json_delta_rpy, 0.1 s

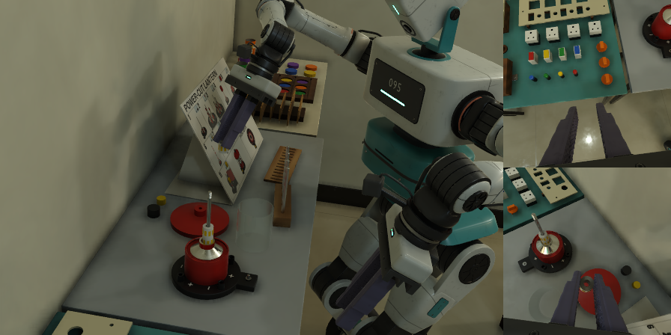R 559 -40 249, 50 15 -85, 30 -95 1, 20. L 563 526 240, 35 -20 -92, -50 -87 0, 30. Base. Camera 969 1051 819, -36 -80 -48, -93 37 7

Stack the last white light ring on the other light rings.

{"right": {"position": {"x": 7.6, "y": 17.7, "z": 1.3}, "rotation": {"roll": -0.2, "pitch": 0.2, "yaw": 2.4}, "grip": 0.00}}
